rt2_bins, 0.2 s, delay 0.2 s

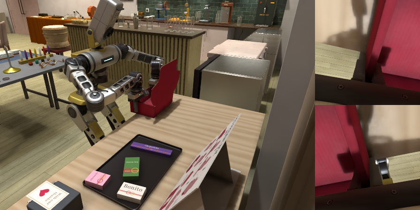R 355 -61 806, 0 0 -100, 0 -100 0, 9. L 353 184 812, 2 1 -100, -1 -100 -1, 9. Base. Camera 1047 -1068 1445, -43 79 -45, 88 48 0

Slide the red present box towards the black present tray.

0 128 128 131 128 128 128 255 128 128 131 128 128 128 255 128 128 128
